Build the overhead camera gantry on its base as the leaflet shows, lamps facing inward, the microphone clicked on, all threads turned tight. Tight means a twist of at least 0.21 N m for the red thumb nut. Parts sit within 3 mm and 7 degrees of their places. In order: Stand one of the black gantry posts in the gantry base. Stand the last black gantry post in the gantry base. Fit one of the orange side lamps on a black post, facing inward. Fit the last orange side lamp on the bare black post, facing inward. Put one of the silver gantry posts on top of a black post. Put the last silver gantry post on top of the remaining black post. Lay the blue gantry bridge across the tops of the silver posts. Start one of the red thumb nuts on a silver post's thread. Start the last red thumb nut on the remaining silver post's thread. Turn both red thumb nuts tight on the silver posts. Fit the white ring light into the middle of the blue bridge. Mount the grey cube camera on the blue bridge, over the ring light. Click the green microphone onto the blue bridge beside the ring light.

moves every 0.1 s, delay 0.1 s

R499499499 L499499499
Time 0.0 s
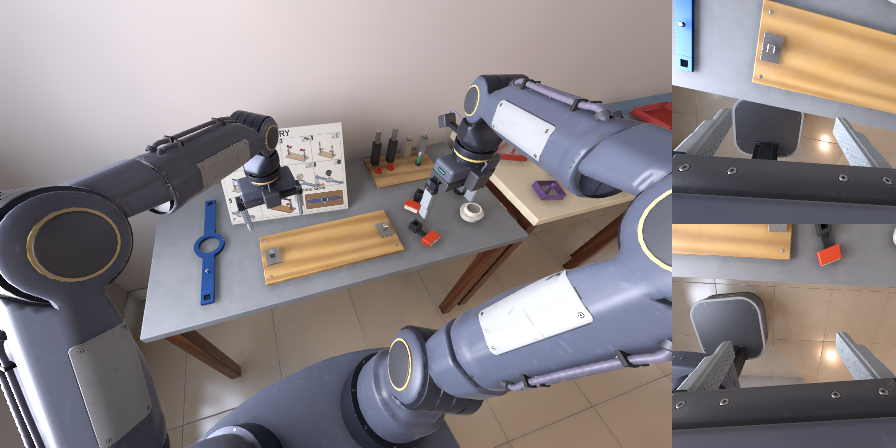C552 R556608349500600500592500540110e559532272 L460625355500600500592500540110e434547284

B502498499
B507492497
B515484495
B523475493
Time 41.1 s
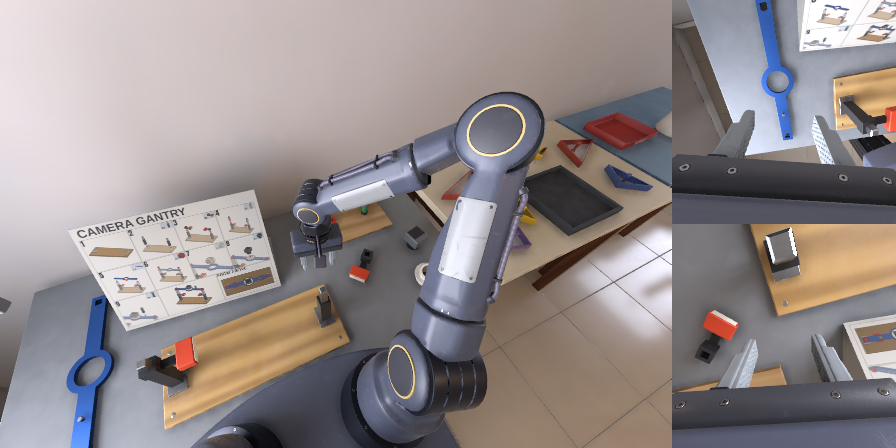C552 R488654342500600499402500482058e549550326 L348610294500600500599500514061e402538238

R545524532501526500500
R544525531501526500500
R543527529500525500500
R541528528500523500500
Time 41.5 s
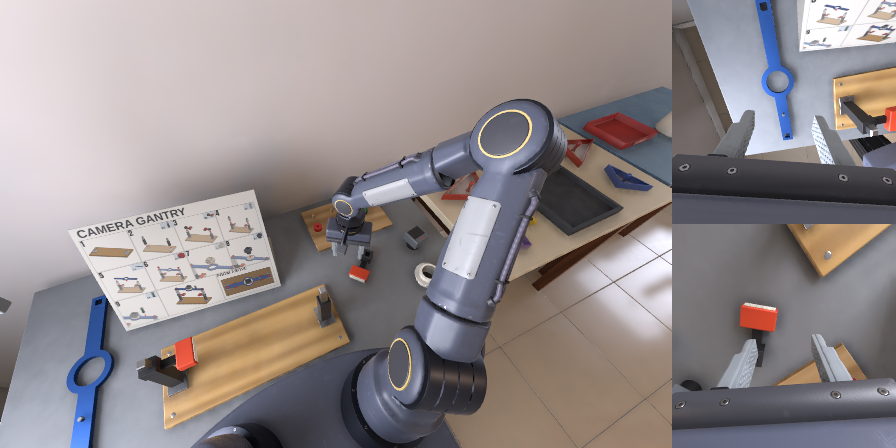C552 R507665356500600499402500521058e556552326 L348610294500600500599500514061e402538238

R533525523501516499500e511517512
R525521517501509499500e509516511
R516516511500504500500
R508510505
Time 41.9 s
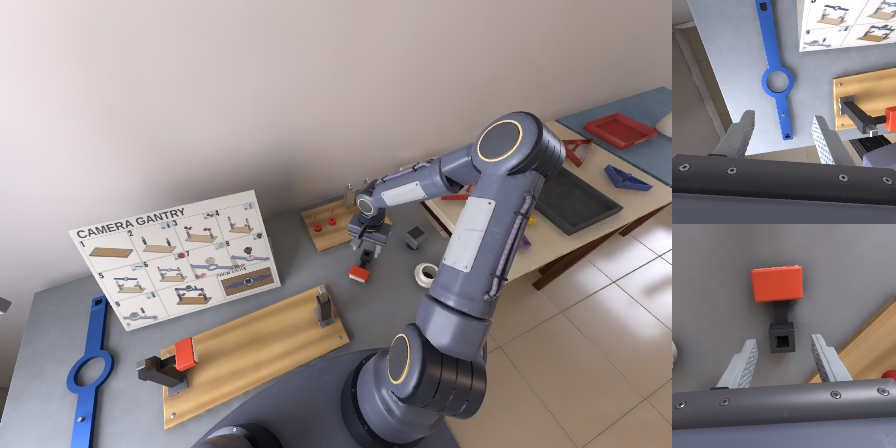C552 R520676365500600499409500541058e561559330 L348610294500600500599500514061e402538238

R503505502
R501501500501500500500
R500499499
hold
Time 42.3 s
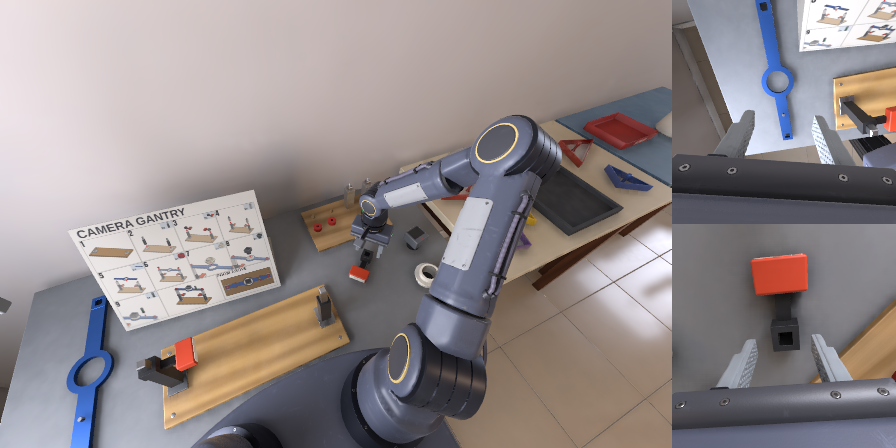C552 R522678366500600500409500542058e562561332 L348610294500600500599500514061e402538238

hold
hold
R499500499
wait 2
R500499499
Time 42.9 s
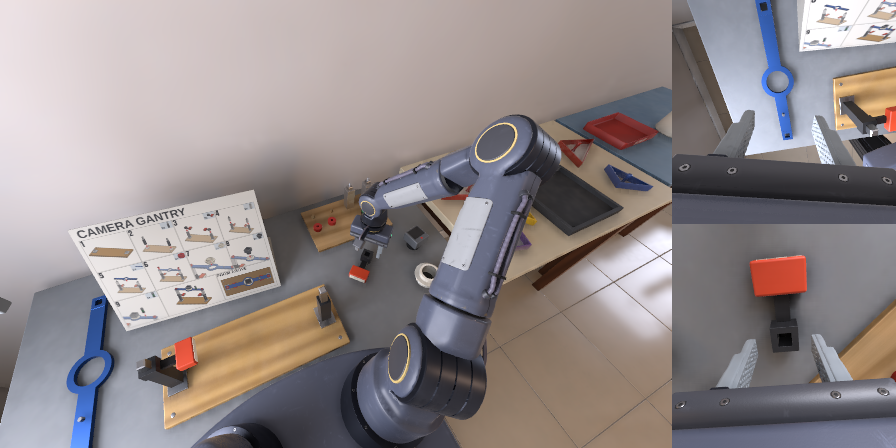C552 R521678366500600500409500542058e562561332 L348610294500600500599500514061e402538238

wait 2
R500503499500500500492
R500508499
R500515500
R501520500
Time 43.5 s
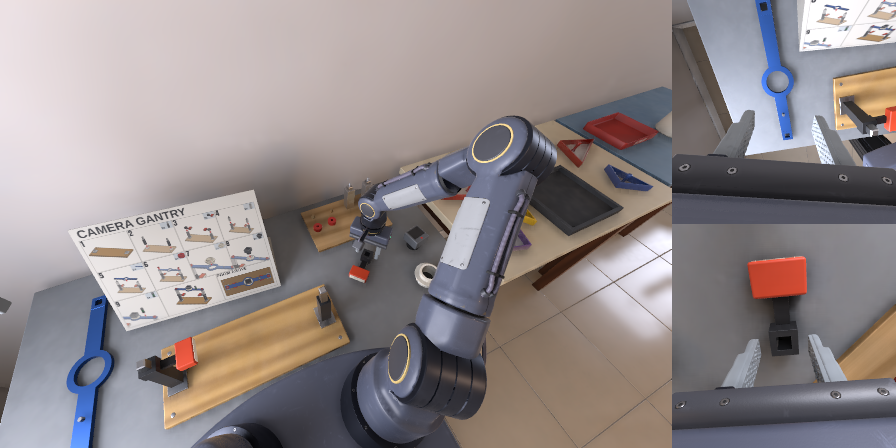C552 R521681366500600500409500542050e561562333 L348610294500600500599500514061e402538238

R501517499
R500511499
hold
hold
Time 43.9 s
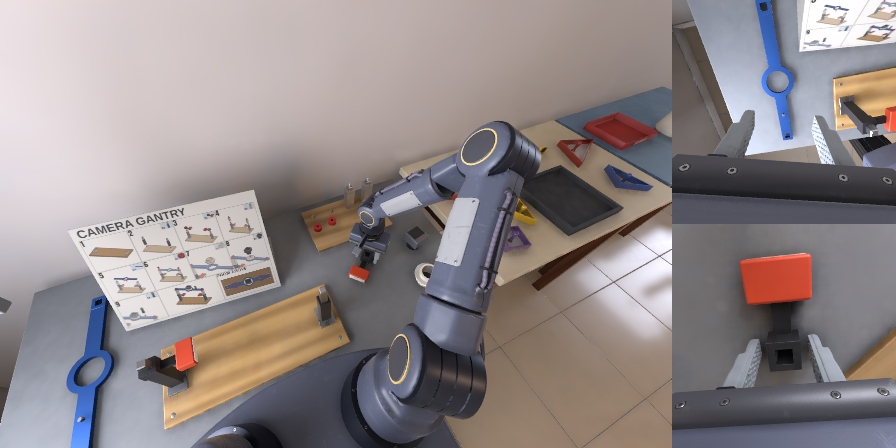C552 R521687366500600500409500542050e560567337 L348610294500600500599500514061e402538238

hold
R501500499500500500460
R501500499500500500460
R500499500500500500460
R500499500
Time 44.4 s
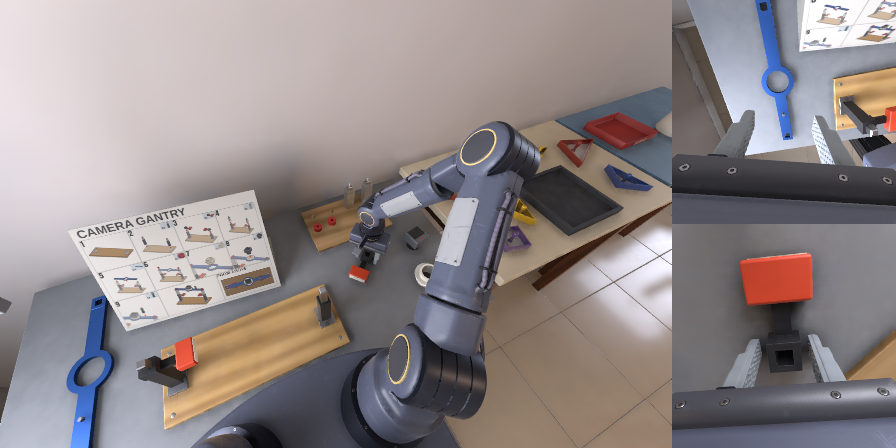C552 R521687366500600500409500542050e560567337 L348610294500600500599500514061e402538238

hold
R500500499500500500463
hold
hold
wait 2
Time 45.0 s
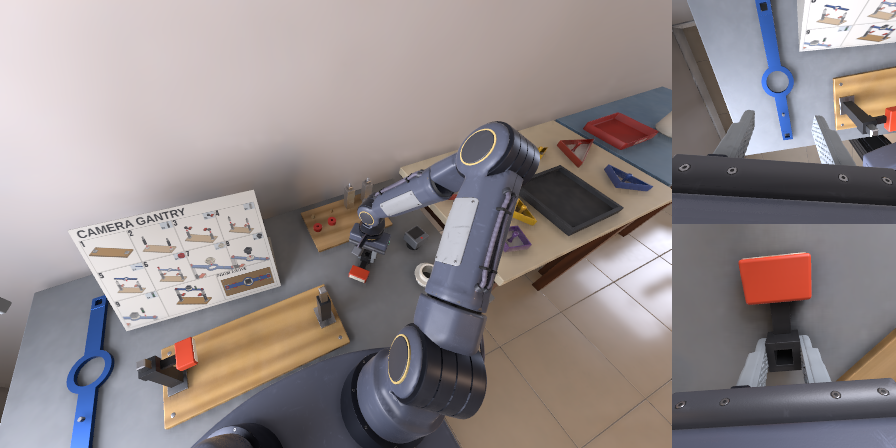C552 R521687366500600500409500542032e560567337 L348610294500600500599500514061e402538238

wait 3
R500493499
R498486499
R489476497500504500500
R479468493500509500500
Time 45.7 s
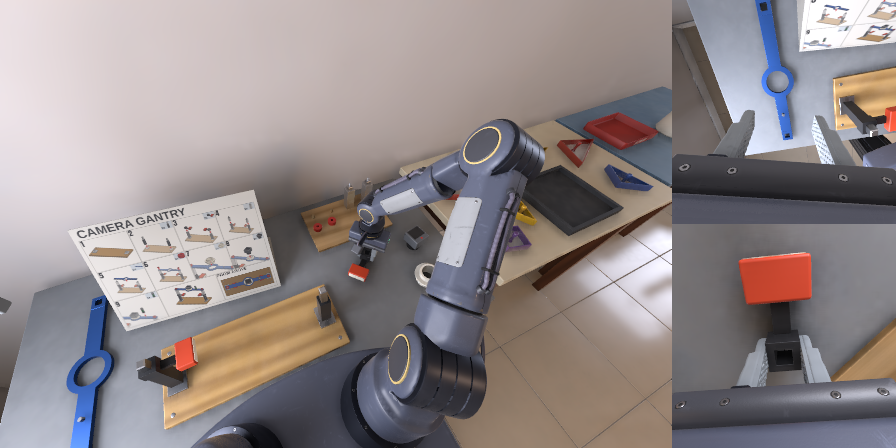C552 R520683366500600500409500543032e560565336 L348610294500600500599500514061e402538238

R468462487500516500500
R463460482500522500500
R462460477500525500500
R466462473500525500500
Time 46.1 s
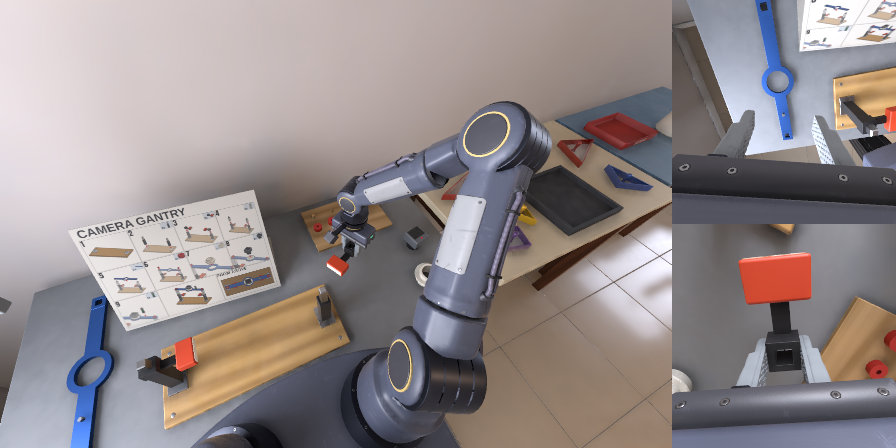C552 R506667360500600500424500565032e554555330 L348610294500600500599500514061e402538238

R469462468500525500500
R473462464499524500500
R477463460499518500500
R482465457500511500500
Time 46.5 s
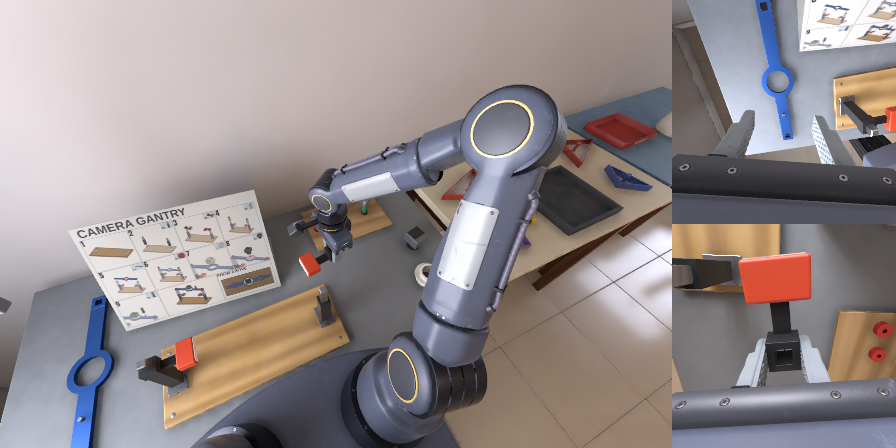C552 R492650346500600500452500588032e548544319 L348611294500600500599500514061e402538238

R488469455
R493473454
R499483458
R503494466499500501500
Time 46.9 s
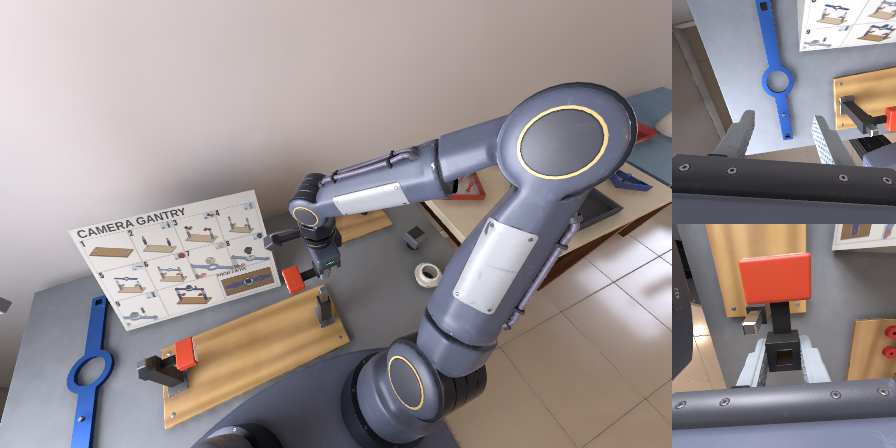C552 R487638326501600501458499591032e549537306 L348611294500600500599500514061e402538239

R503503479
R502507491499500500500
R501505496
R501501499
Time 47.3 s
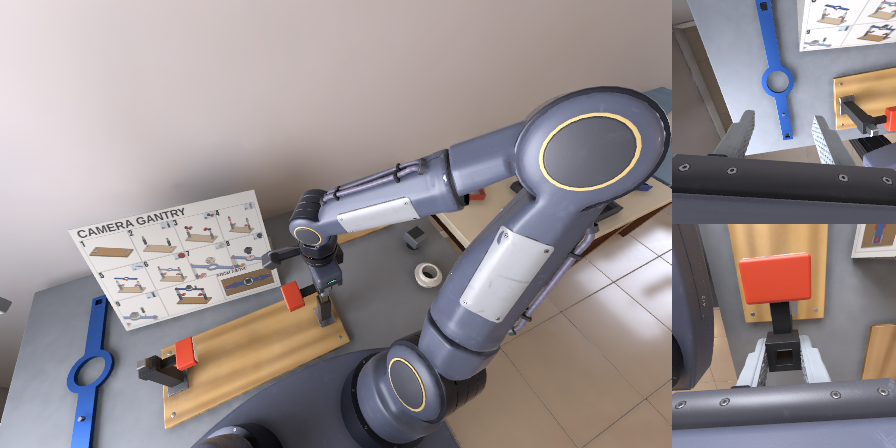C552 R488639318500600500458501591032e550535302 L348611294500600500599500514061e402538239

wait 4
R501500500
hold
hold
hold
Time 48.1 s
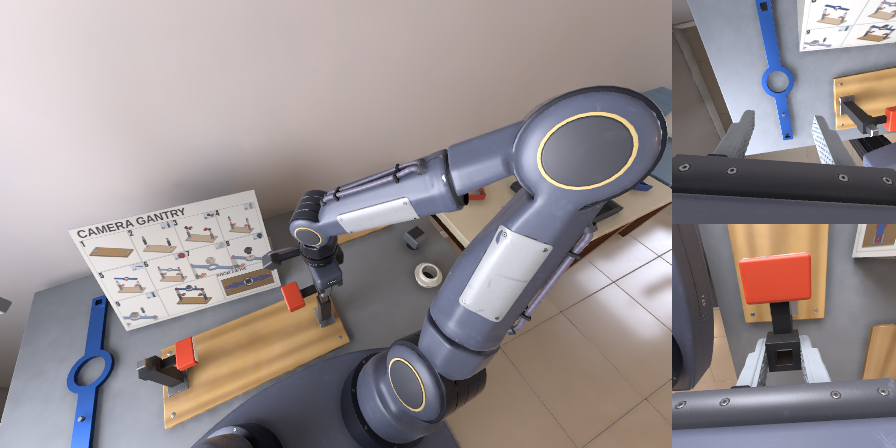C552 R488639319500600500458500591032e550536302 L348611294500600500599500514061e402538239

R502501499
R502503499
R501504499
R501505499501500501500
R501505499
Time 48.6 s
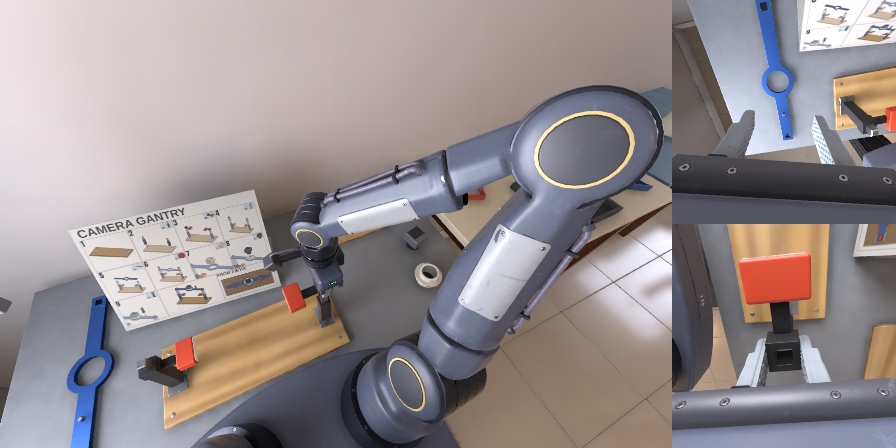C552 R489640319500600500458500591032e550536303 L348611294500600500599500514061e402538239

R502505499
R501505499
R501505499
R501504499
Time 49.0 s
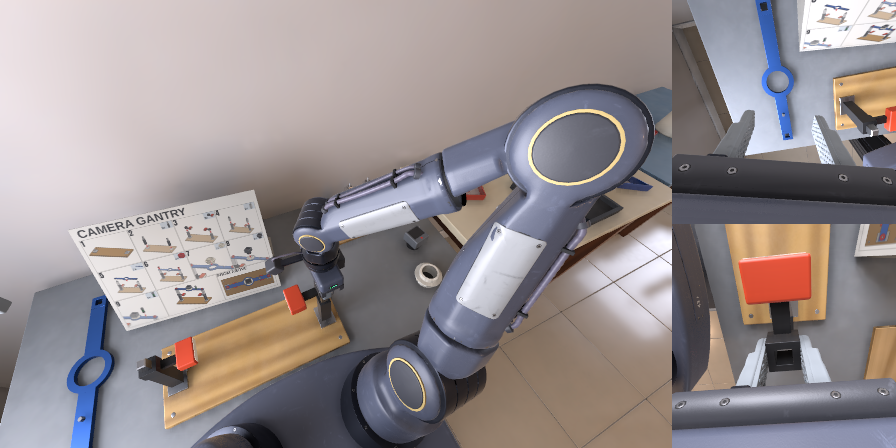C552 R489643318500600501458499591032e549536304 L348611294500600500599500514061e402538239

R501504499
R501505499
R501505499
R501505500
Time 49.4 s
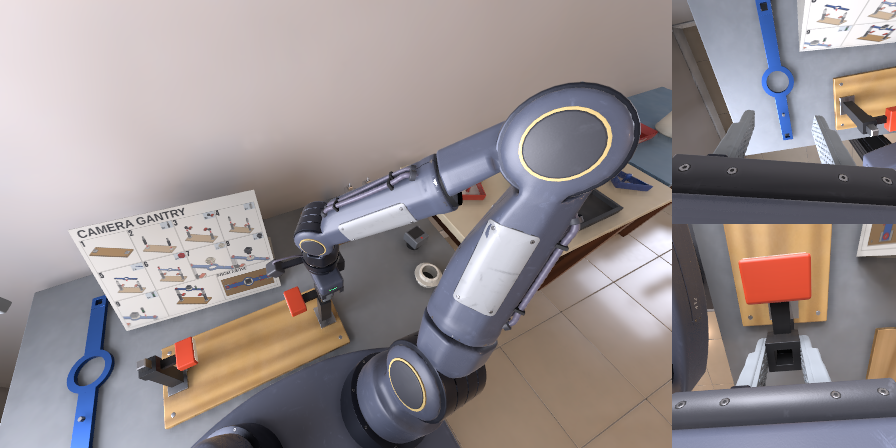C552 R489645318500600501458499591032e548536305 L348611294500600500599500514061e402538239

R500505500
R500505499
R501505499
R501505499
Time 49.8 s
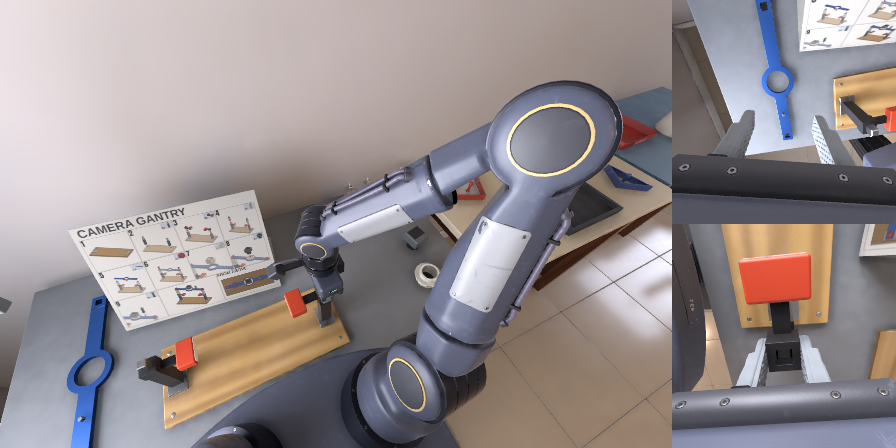C552 R489648318500600501458499591032e547537307 L348611294500600500599500514061e402538238

R501504500
R501505500
R501505499
R501505499
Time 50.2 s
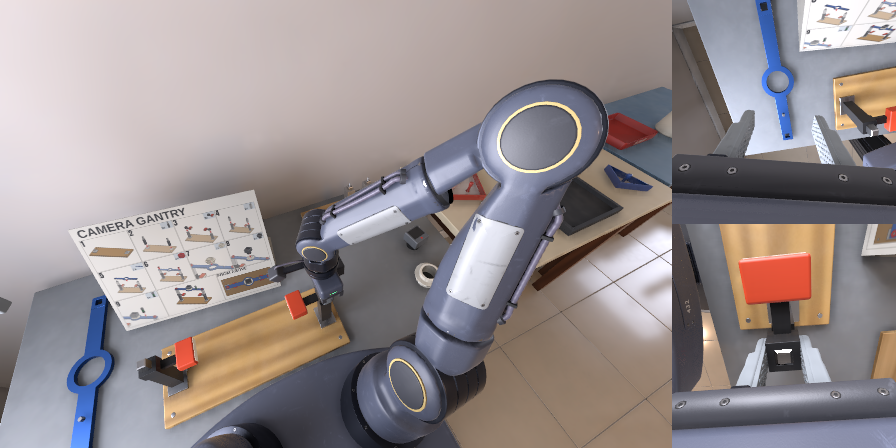C552 R489650318500600501458499591032e545538309 L348611294500600500599500514061e402538238

R501505499
R501505499
R501505500
R501505500
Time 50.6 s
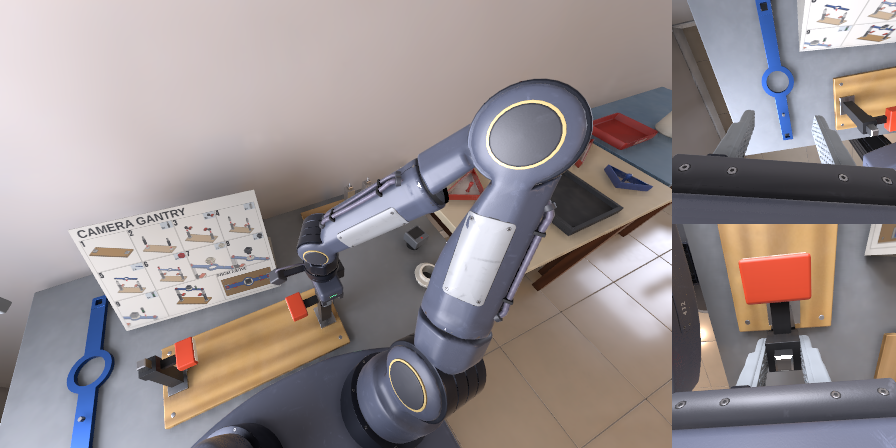C552 R489653318500600501458499591032e544538311 L348611294500600500599500514061e402538238

R501505499
R500505499
R500504500
R501503500
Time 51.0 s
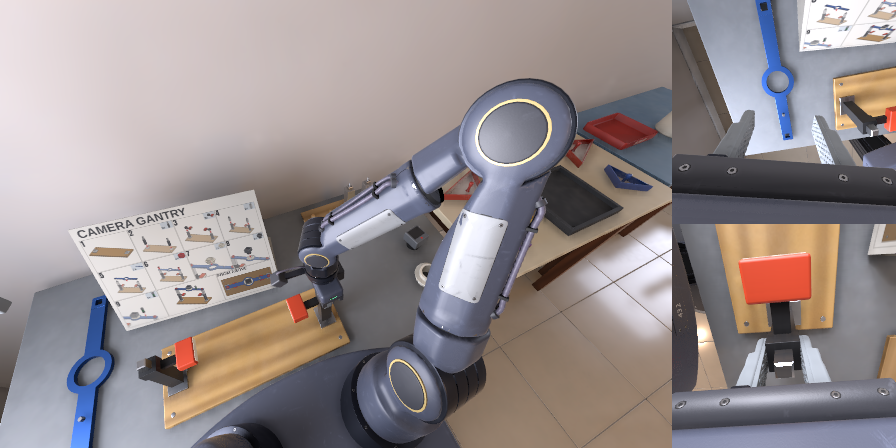C552 R489655318500600500458499591032e542539313 L348611294500600500599500514061e402538238

hold
hold
R501500500
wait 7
R501500499500500500513
hold
hold
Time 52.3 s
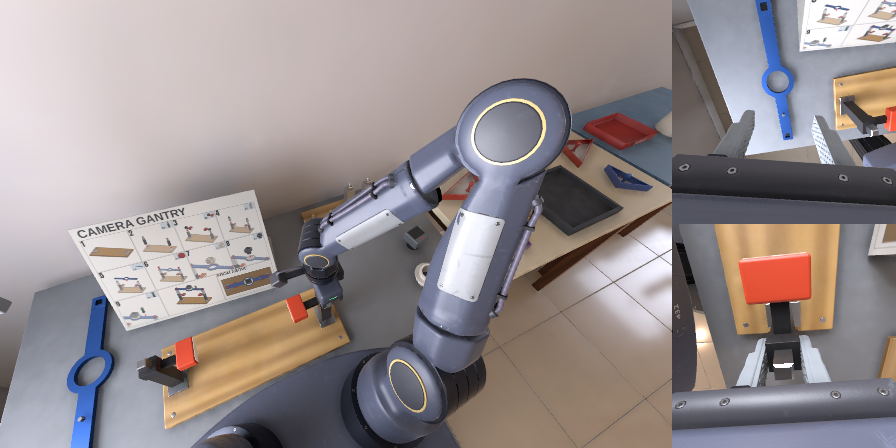C552 R489655318500600500458500591032e542540313 L348611294500600500599500514061e402538239

hold
hold
hold
R501498500 L500500498
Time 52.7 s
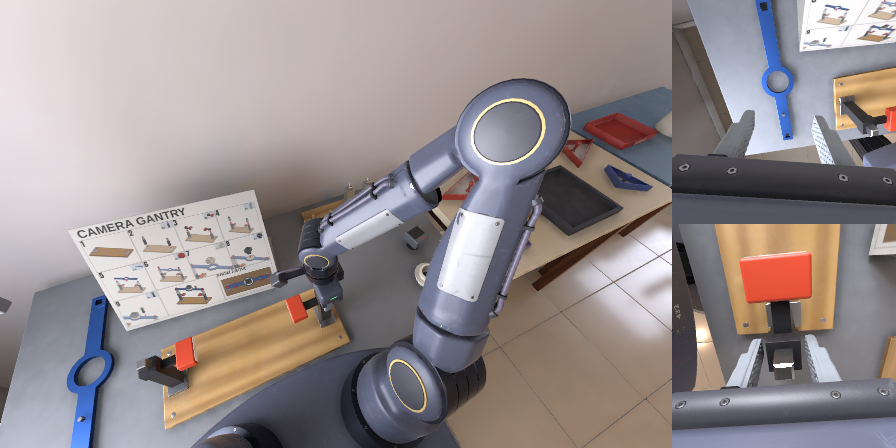C552 R489656318500600500458500591045e542540313 L348611294500600500599500514061e402538238

R501492500 L498503494
R501485500 L495509487500498500500
R502473502 L490518477500494500500
R503464510500500500508 L486525470500491500500
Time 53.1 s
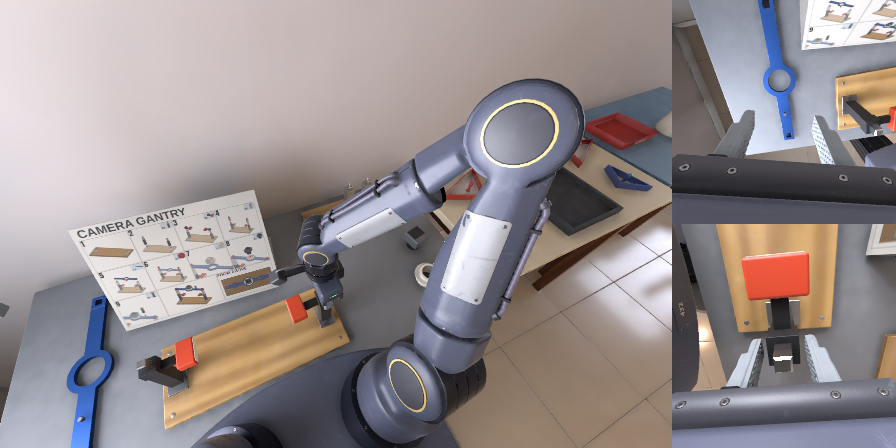C552 R489652318500600500458500591045e544538311 L347612291500600500599500515061e402538238

R506466528 L486525469501491500500
R509475547 L487521473500492500500
R512487557 L492514481500495500500
R513496562 L495509488
